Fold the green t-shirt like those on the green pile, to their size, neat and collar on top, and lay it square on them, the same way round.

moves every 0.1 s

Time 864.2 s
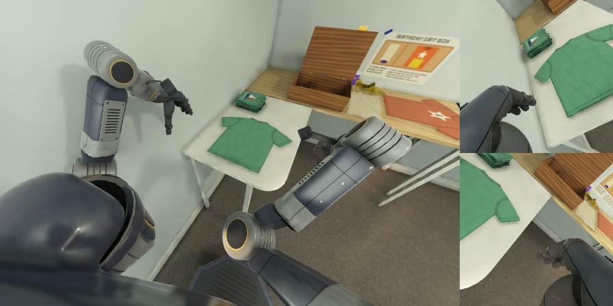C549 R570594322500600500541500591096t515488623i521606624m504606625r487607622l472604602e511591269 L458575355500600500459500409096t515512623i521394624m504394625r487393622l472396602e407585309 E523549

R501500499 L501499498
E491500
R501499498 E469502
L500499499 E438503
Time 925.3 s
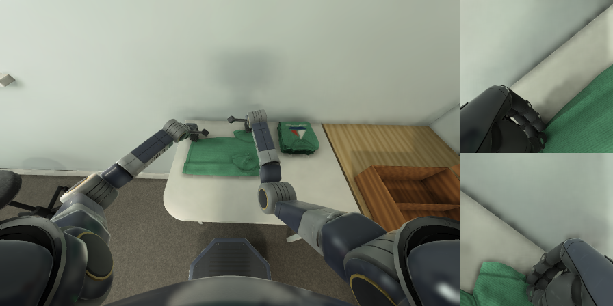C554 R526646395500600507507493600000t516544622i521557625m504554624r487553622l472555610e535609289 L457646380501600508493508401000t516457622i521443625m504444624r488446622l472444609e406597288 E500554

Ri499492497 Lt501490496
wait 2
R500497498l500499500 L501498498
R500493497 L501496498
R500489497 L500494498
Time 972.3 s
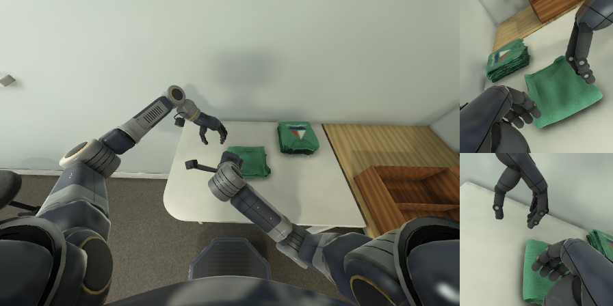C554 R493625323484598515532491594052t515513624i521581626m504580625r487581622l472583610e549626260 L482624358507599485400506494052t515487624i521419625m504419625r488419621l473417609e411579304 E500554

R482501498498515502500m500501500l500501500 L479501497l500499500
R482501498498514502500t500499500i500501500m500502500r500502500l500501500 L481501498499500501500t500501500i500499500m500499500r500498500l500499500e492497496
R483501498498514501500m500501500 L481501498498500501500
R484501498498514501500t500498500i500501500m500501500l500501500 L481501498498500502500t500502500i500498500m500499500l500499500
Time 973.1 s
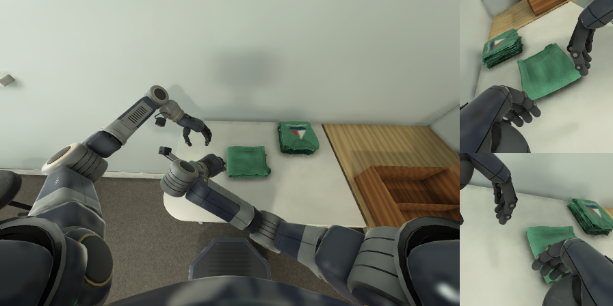C554 R479626322486598516566497575056t515511624i521582626m504583625r487583622l472585609e529619268 L466626357503598481400502493057t515489624i521417625m504417625r487417621l472414609e405578300 E500554

R488501498499510501500m500501500r500501500e474495486 L487501498499500501500
R489501499499510501500t500498500m500501500r500501500l501501500e477493489 L487501498499500501500t500501500i500499500r500499500l500499500
R490501499500509501500m500501500r500501500e480492491 L489501499
R492501499500507501500e484493492 L491500499499500501500
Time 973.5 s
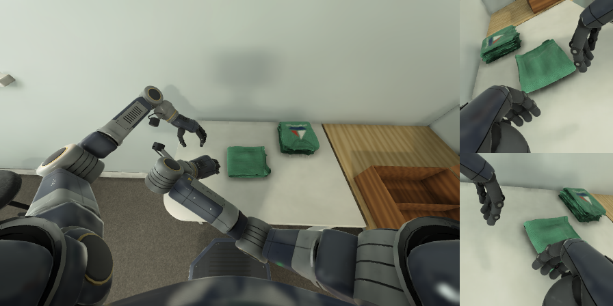C554 R473627322487598517577499563059t515509624i522584626m504584625r487584622l473587609e518617262 L460627357502598480400500493059t515490624i521416625m504416625r487416621l472413609e403578299 E500554

R496500499e490496496 L495500498
R499500499500501500500
hold
hold
hold
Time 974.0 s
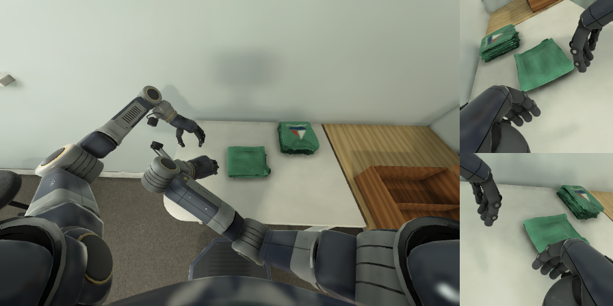C554 R472627322487598517579500562060t514509624i522584626m504584625r487585622l473587609e516616261 L459627357501598479400500493059t515490624i521416625m504416625r487416621l472413609e403578299 E500554

hold
R502499498 L502499499
R503499498
hold
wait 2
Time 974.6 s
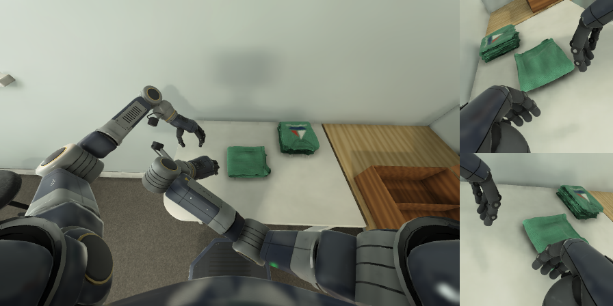C554 R473627322487598517579500562060t515509624i522584626m504584625r487585622l473587609e516616261 L459627357501598479400500493059t515490624i521416625m504416625r487416621l472413609e403578299 E500554

B500498496
B501494484
B503487468
B504481453
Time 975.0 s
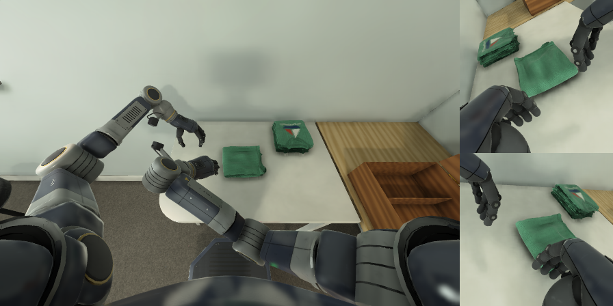C554 R474627322488598517579499562060t515509624i522584626m504584625r487585622l473587609e518616262 L460627357502598479400500493059t515490624i521416625m504416625r487416621l472413609e405578299 E500554

B504477442
B505475435
B505474435
R499499498 B504476439
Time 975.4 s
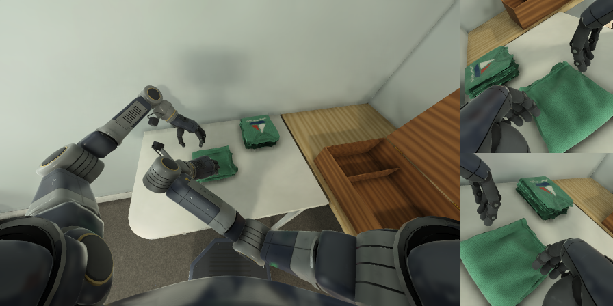C555 R473627322487598517579500562060t515509624i522584626m504584625r487585622l473587609e516616261 L459627357501598479400500493059t515490624i521416625m504416625r487416621l472413609e403578298 E500554

B503480448
B503485460
B502491476
hold
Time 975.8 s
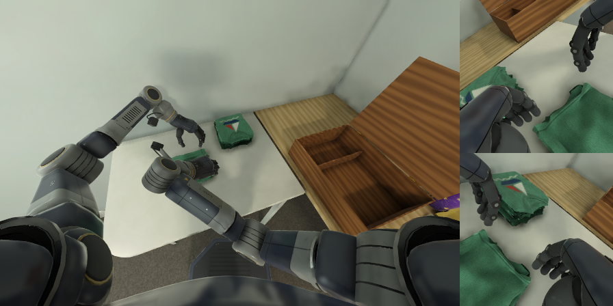C555 R472627322487598517579500562060t515509624i522584626m504584625r487585622l473587609e515616261 L458627357501598479400500493059t515490624i521416625m504416625r487416621l472413609e403578299 E500554

hold
R499502502i499501500r500501500l500501500 L501502498t500501500i500499500m500499500r500499500l500499500 B500500500
R502505506500499500500t500499500i499502500m500501500 L505505497t500502500i500498500r500498500
R505508509l500501500 L510507497500501501500
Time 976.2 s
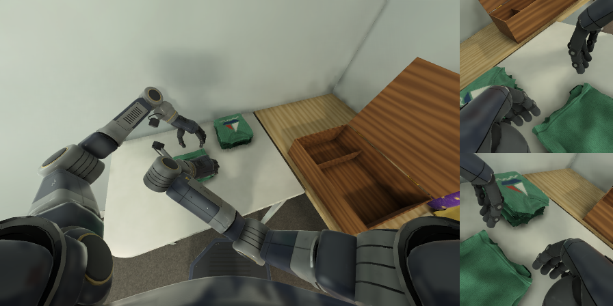C554 R473628323488598517578499562060t515509624i521584626m504584625r487585622l473587609e517616262 L460628357502598479400500493060t515490624i522416625m504416625r487415621l472413609e404579299 E500554

R505509510500499501500t500498500m500502500r500502500l500501500 L511508497m500498500l500499500
R503509510499499501500 L509510496
R502509510i500501500l500501500 L508510495500501500500t500501500i499499500r500499500
R503509511500499500500 L508509495
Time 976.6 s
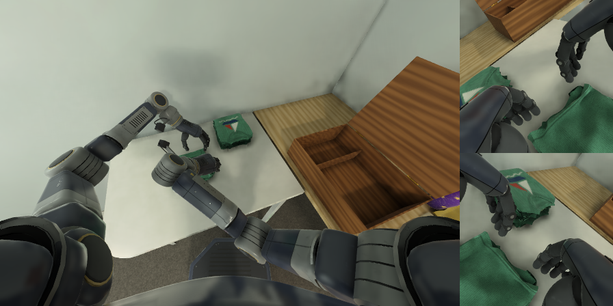C554 R474632328486598515577501563063t514508624i521586626m504586625r487587622l473589609e518616262 L463632355500598479400499494062t515492624i522415625m503414625r487414621l472411609e405581299 E500554

R504509510500498500500t501499500i500502500m500501500r500501500l500501500 L509508496500501501500t500502500i500498500m501499500r500498500l501499500
R503507508 L508507497
R503506507500499501500 L506506498
R502505504 L504505498
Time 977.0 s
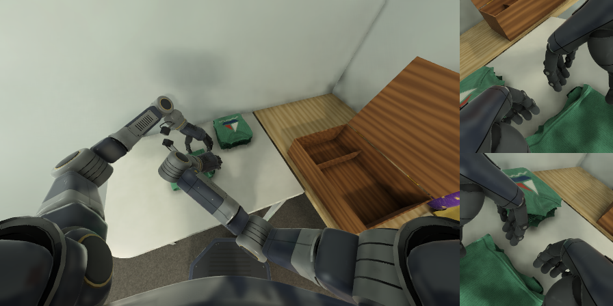C554 R475636333486598515576501565065t515507624i521587626m504587625r487588622l473589609e519617263 L466636354499598479400498496066t515494624i521413625m504413625r487412621l473410609e406583299 E500554

R501505500 L502505498
R500506499 L501506499
R501508499 L501507499
R501508499 L501508499
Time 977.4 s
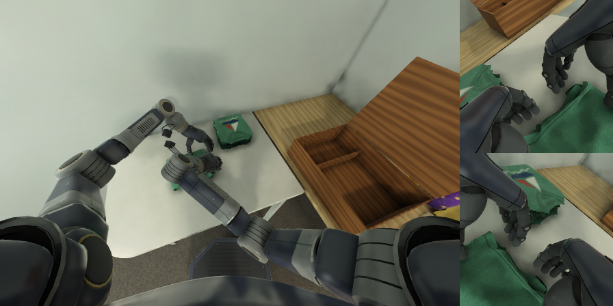C554 R475639333486598515576502565065t515507624i521588626m504587625r487588622l473589609e520618263 L467639354499598479400498496066t515494624i521413625m504413625r487412621l473410609e407584299 E500554

R501508499 L501508499
R501508499 L500508499e502500501
R501508498 L500508499
R501507498 L501506499
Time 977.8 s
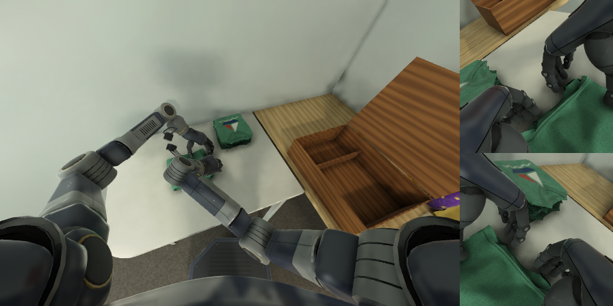C554 R475643333486598515576502565066t515507624i521588626m504587625r487588622l473589609e521618262 L466643354499598479400498496066t515494624i521413625m504413625r487412621l473410609e408585298 E500554

R501505499 L501505499
hold
Rt499500500
hold
Rt499500500 L501500499
Lt500500501
hold
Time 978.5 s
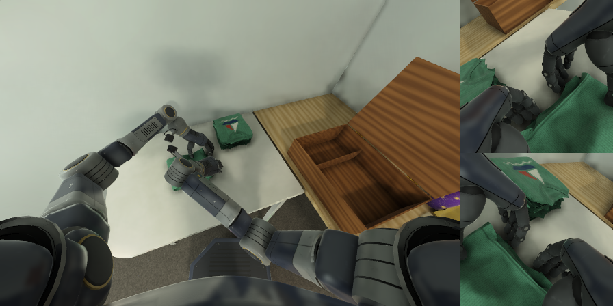C554 R475645333485598515576502565066t515506624i521588626m504587625r487588622l473589609e521619262 L467645354499598479400498496066t515494624i521413625m504413625r487412621l473410609e408586298 E500554

hold
hold
hold
hold
hold
Rt499500500
hold
Lt500500499
hold
hold
hold
hold
hold
hold
hold
Rt499501500
hold
Lt500499501
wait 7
Rt499500500
hold
R501502500 L501501499
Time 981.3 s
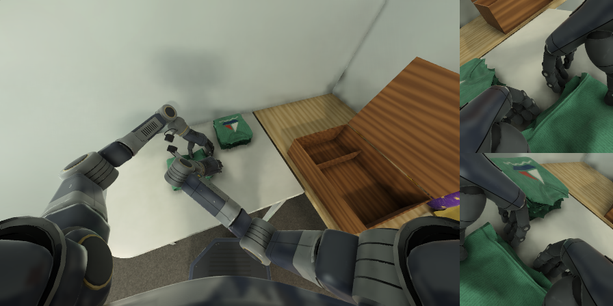C554 R475645333485598515576502565066t515506624i521588626m504587625r487588622l473589609e521619262 L466645354499598479400498496066t515493625i521413625m504413625r487412621l473410609e408586299 E500554

R501503500 L501502499
R501503499 L501503499t500500499
R501504499 L502504500
hold
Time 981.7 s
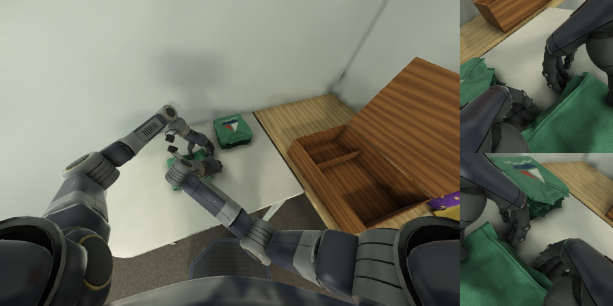C554 R475645333485598515576502565066t515506624i521588626m504587625r487588622l473589609e521619262 L467646355499598479400498495067t516495624i521413625m504413625r487412621l473410609e409586299 E500554

Rt499501500 L501502499
Lt499498500
hold
Lt498497500
Lt498497501
hold
hold
hold
hold
Rt499502500 Lt498497500
hold
Lt498496500
hold
Lt497496500
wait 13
Rt499502501
Rt500503500i500498500m500498500r500498500l500499500 Lt498495500i500502500m500502500r500502500l500502500
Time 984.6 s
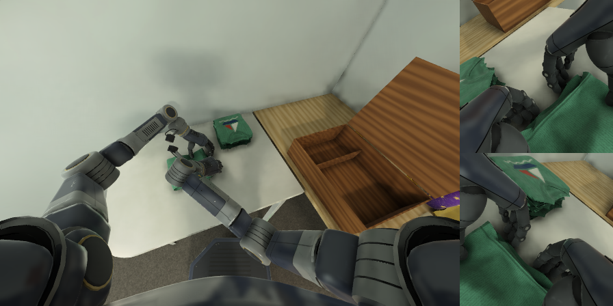C554 R475645333485598515576502565066t515506624i521588626m504587625r487588622l473589609e522619262 L467646355499598479400498495066t515494624i521413625m504413625r487412621l473410609e409586299 E500554

Rt500508500r500495500l500496500 L500502499t500493500i500504500r500507500l500506500
R500503498t501516499i500494500m500496500l500496500 L499502499t500486499i500508500m500504500
R499502498t501523498i500490500m500495500r500496500l499499499 L499502499t501478498i499511500m500505500r500505500l500504500
R500502498t501522497i500490499m500494499r500496500l499500498 L499502499t501478498i499511500m500507500r500504500l500504500
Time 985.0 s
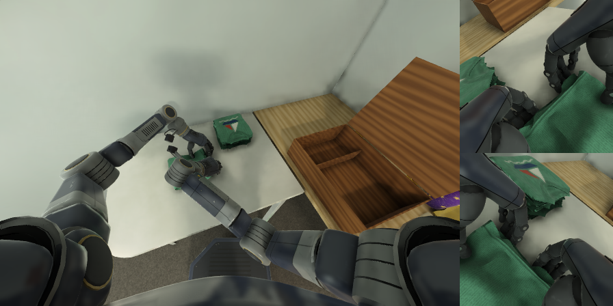C554 R475645333485598514576502565050t516517624i521582626m504583625r487583622l474581611e521619262 L466646355499598479400498495051t516485624i521420625m504417625r487418621l473416609e409586299 E500554

R500503498t500516497i500490499m500492499r500493500l499497498 L499502499i500509499m500507499r500506500l500506500
R500502497t499508499m500492499r500492500l499494498 L499502498t499492499i500506499m500507499r500507500l499506500
R500501497t499500501i500497500m500496500r500495500l499497499 L499501498t499500500i500502500m500503500r500504500l500504500
R500501498t498492502i500501500m500499501r500499500l500500499 L499501498t498507502i500497501r500501500l500501500
